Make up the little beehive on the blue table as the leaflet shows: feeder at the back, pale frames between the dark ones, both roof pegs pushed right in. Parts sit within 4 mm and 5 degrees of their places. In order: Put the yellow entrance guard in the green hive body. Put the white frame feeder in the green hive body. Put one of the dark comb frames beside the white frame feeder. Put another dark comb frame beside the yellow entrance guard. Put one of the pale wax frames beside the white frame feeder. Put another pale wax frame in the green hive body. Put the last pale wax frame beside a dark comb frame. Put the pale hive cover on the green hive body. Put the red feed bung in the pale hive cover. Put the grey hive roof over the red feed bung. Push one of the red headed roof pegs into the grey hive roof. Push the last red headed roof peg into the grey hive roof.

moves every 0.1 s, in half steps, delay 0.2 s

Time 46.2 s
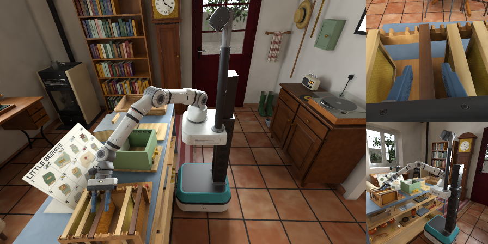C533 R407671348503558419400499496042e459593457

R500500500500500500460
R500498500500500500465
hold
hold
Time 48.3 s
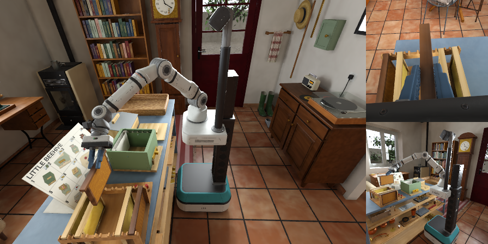C533 R407627374500558418400499499019e470558481

R494490640
R496494641500504500500
R494496643501504499500
R494500643501504499500
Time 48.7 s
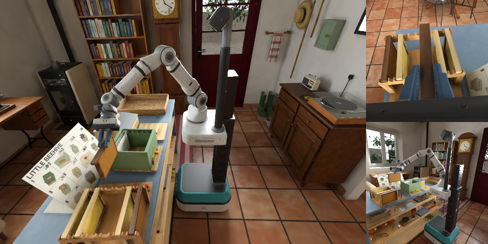C533 R406624402498557418400499502019e475547496

R496504641
R494508640500504500500
R493512638500504500500
R495520631500504500500
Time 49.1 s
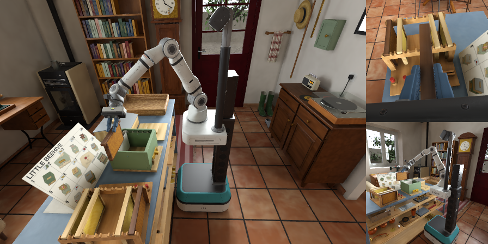C533 R405625430496558418400500505019e479541509

R496526619
R497528588501502499500
R497526558
R498518527
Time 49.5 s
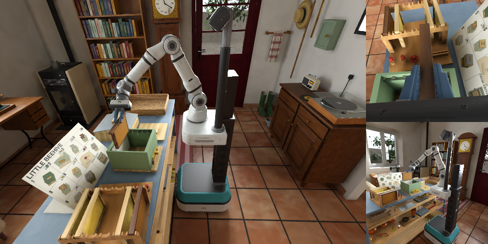C533 R404629453494558418400500507019e480540518

hold
hold
hold
R501516501
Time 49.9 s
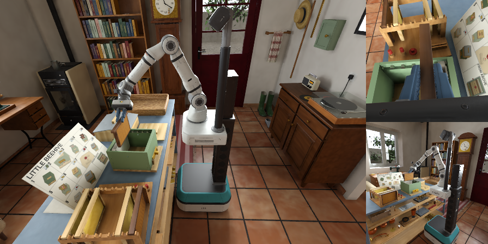C533 R404631457494558419400500507019e479540519

R501536501
R500562500
R497576500
R500588500
R499586501
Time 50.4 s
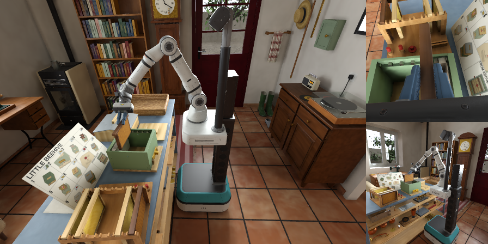C533 R404640457494558419400500507019e473543518

R500570500501502501500
R500550500
R503524500
R501508501
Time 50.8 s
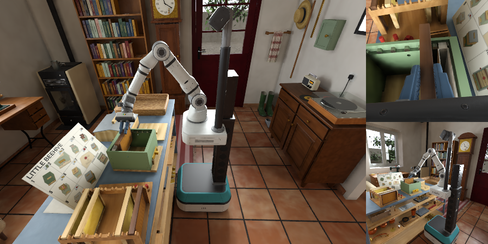C533 R404655457494558419400500507019e464549516

hold
hold
hold
R499502501
R499506501501498499500
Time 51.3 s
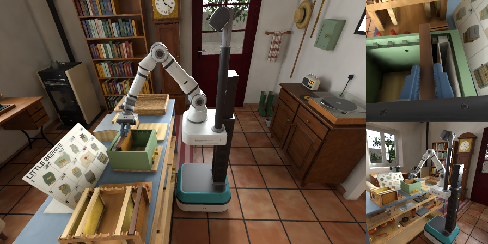C533 R404657457494559419400500508019e463550516

R499510501504498499500
R499512501
R500512503503500500500
R500512503503500500500
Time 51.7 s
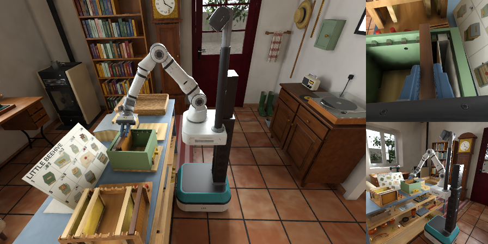C533 R404659457495560420400500507019e462550515

R500512500
R501510499
R500506497
R499502499
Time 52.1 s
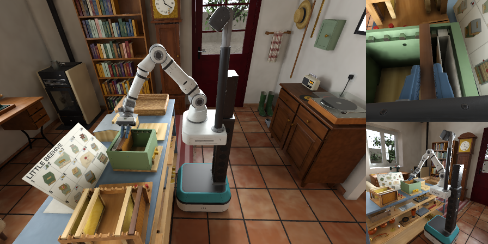C533 R404662457495561421400500507019e461551515

R499502499
R501504499497500500500
R500508500
R500510500494500500500
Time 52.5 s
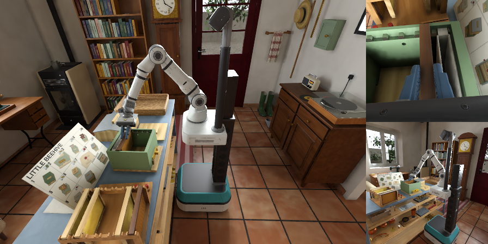C533 R403663457495560420400500507019e460552515

R500510500
R501512499
R501512499
R500512500
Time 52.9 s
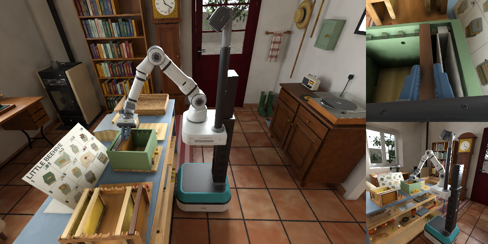C533 R403665457495559419400500507019e458554515

R500512500
R500510500
R503504500499500501500
hold
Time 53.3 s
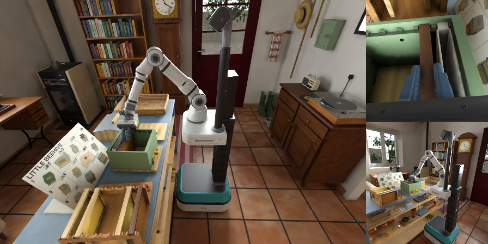C533 R403667457495558419400500507019e456555514

hold
R500502500
R500502500501500499510
R500502500501500499505
R503502500
hold
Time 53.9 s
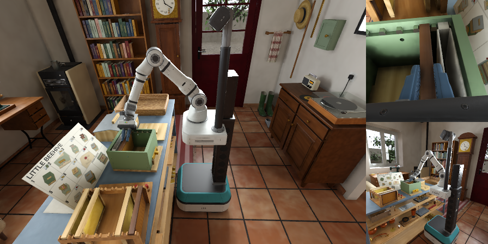C533 R404667457494558419400500507019e456555514

hold
hold
R500480500
R500458497500500500518
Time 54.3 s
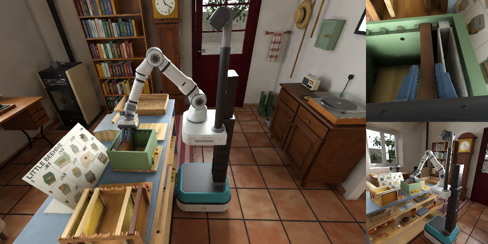C533 R404668457495559419400500507024e456555514

R506440486
R514436468
R527442433500498500500
R540450399500496500500
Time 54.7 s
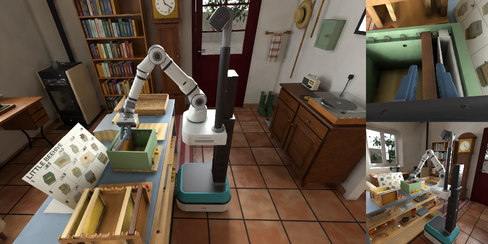C533 R404659455494559419400500507036e463550514

R549464374500496500500
R551472367499496501500
R553480367499496501500
R555482366500496500500
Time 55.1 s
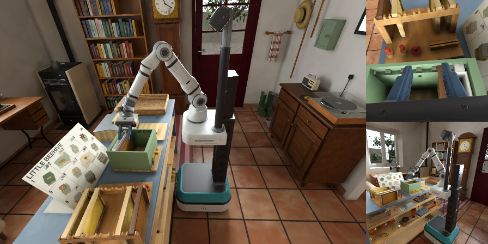C533 R412650435496559419400500505042e472546505

R554486364500496500500
R554492364
R552496363497496500500
R554500364
